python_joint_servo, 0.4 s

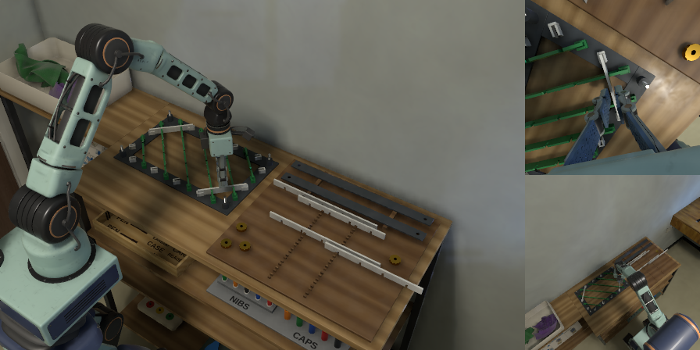R joints -3 37 -15 101 12 44 -152, 524 -78 61, -1 -1 -100, -72 -70 1, 12. Torso joints 332. Base. Camera -388 -826 1147, 61 41 -67, 55 -83 0
arm.servo_j([-0.050, 0.650, -0.263, 1.767, 0.214, 0.760, -2.661])
arm.gripper.move(0.012)
torso.move(0.332)
base.move(0.000, 0.000, 0.000)

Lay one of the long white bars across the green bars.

arm.servo_j([0.042, 0.659, -0.332, 1.701, 0.264, 0.839, -2.663])
